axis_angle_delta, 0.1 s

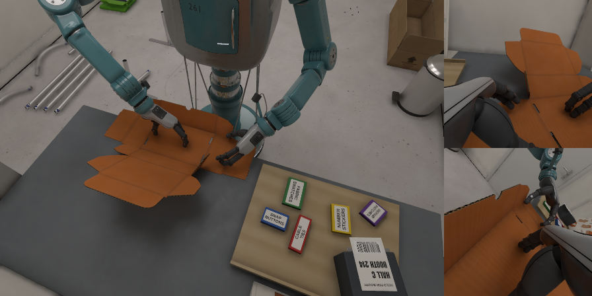R 456 -38 775, 15 2 -99, 1 100 2, 96, tips 15 -11 122, 21 106 124, 4 107 125. L 442 160 794, 2 -76 -64, -100 -3 0, 79, tips 15 0 124, 21 -94 126, 4 -94 125. Base. Camera 855 321 1499, -49 -20 -85, -34 94 -3

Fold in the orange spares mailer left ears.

right position: -0.4 -0.1 -1.3; rotation: -0.61 0.75 -0.25 1.3; thumb: 0.7 0.3 0.1; index: 0.0 0.0 0.0; middle: 0.0 0.1 0.1
left position: 0.0 0.7 0.0; rotation: -0.11 0.74 -0.66 0.4; gripper: 7.2; thumb: 0.0 -0.6 0.0; index: 0.0 0.5 0.0; middle: 0.0 0.6 0.0
base: 0.0 0.0 0.0
